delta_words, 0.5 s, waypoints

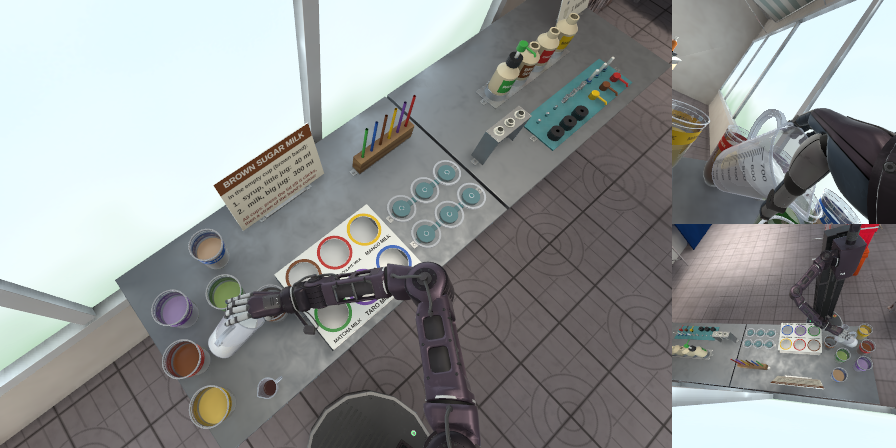R -205 975 138, -63 74 -23, -76 -65 -6, 81, tips 4 -14 101, 20 86 105, 1 86 105, -15 84 102, -25 97 79. Base. Camera 1186, 2 93 38, 100 -2 0

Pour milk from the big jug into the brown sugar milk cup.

R right 2 up 2 away 2 tipnear 3 tipleft 4 close 9t500543503i499486502m502482500r502480500l500502498
